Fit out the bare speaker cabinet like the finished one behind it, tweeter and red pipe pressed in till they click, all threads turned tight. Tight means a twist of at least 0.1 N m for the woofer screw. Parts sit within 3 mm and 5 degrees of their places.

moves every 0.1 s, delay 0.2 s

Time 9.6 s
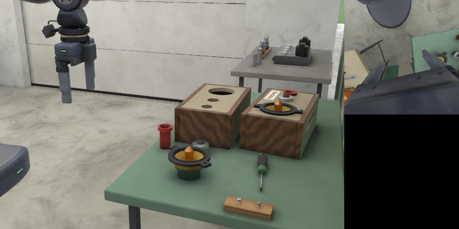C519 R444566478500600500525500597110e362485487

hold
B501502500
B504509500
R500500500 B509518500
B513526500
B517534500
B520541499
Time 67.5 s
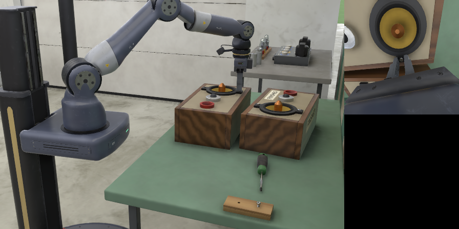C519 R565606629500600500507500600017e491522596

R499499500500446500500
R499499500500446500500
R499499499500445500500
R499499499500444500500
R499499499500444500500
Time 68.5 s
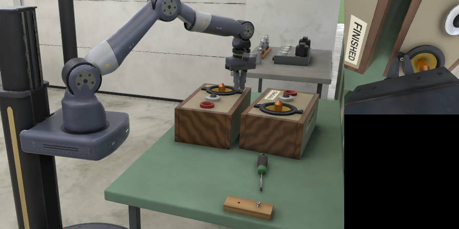C519 R566606629500600500410500457017e491522596

R499499500500445500500
R499499500500445500500
R499499499500450500500
R499499499500469500500
R499499499500489500500
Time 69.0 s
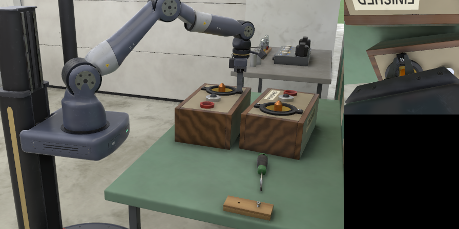C519 R566606629500600500492500400017e491522596

hold
hold
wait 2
R499499499
R499499498
hold
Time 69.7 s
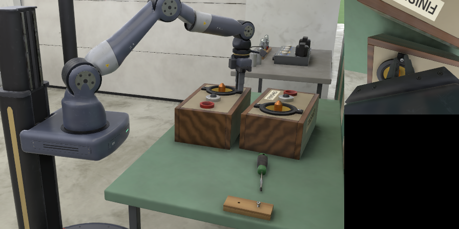C519 R566606629500600500520500402017e491522596

hold
hold
R499499500500500499484
hold
hold
hold
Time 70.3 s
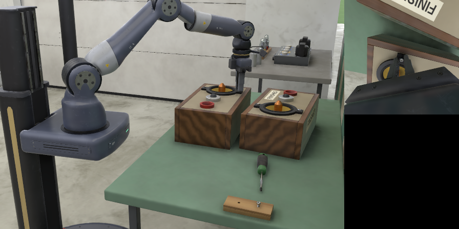C519 R566606629501600499520499402012e491522596

R499499499500512500500
R499499499500534500500
R499499499501550500500
R499499499501554500500
R499499499500555500500
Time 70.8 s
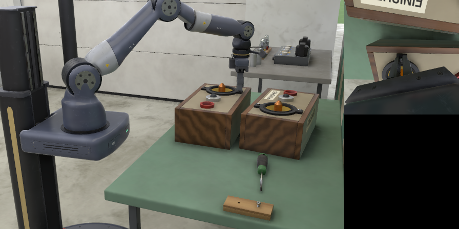C519 R566606629500600499486499401010e491522596

R499499499500555500500
R499499500500546500500
R499499500500532500500
R499499500500521500500
R499499500500518500500
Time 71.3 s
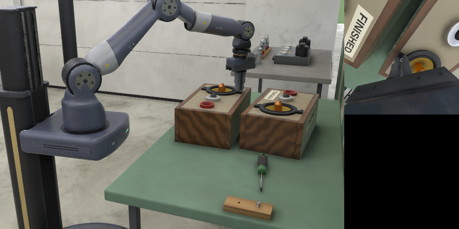C519 R565606629500600500411500454009e491522596

R499499500500518500500
R499499500500518499500
R499499500500527499500
R499499500501541500500
R499499500501551500500
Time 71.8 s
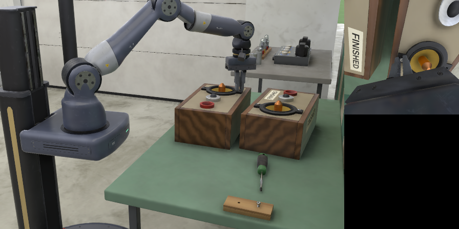C519 R565606629500600499401500489009e491522596

R499499500500555500500
R500499500500555500500
R500499500500555499500
R500499500500555499500
R500499500501554499500
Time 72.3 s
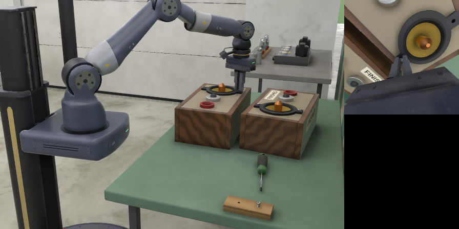C519 R565606629500600499436500577009e491522596

R500499499501555499500
R500499499500555499500
R500499499500554500500
R500499499500555500500
R500499499500555499500
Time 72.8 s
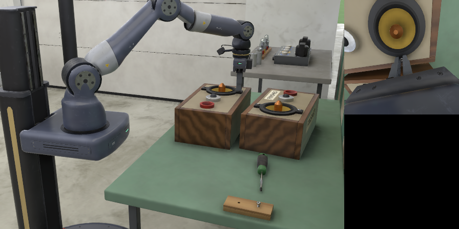C519 R565606629500600499533501594009e491522596

R500499499500555499500
R500499499500555499500
R500499499500555500500
R500499499500555500500
R499499499500555499500
